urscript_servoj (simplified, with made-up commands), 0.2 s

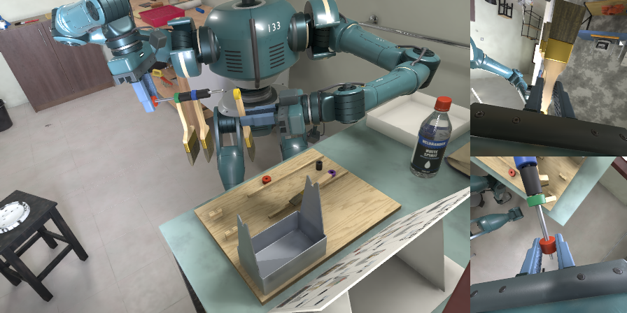R joints 138 55 -112 101 -57 95 -33, 417 -254 1115, 5 13 -99, 98 -21 2, 23. L joints 80 34 -77 90 -24 50 -75, 462 -46 1074, -20 -97 -12, 98 -21 0, 18. Torso joints 332. Base. Camera 1069 -49 1433, -79 -5 -61, 4 99 -13
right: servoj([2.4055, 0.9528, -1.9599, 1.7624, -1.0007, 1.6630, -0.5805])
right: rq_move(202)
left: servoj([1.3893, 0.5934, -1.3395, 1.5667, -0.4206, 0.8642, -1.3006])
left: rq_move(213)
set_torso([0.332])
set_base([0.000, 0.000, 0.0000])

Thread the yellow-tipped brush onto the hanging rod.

right: servoj([2.4062, 0.9548, -1.9586, 1.7622, -0.9989, 1.6624, -0.5810])
right: rq_move(255)
left: servoj([1.4010, 0.5763, -1.3412, 1.5667, -0.4255, 0.8497, -1.2858])
left: rq_move(254)
set_base([0.000, 0.000, 0.0001])
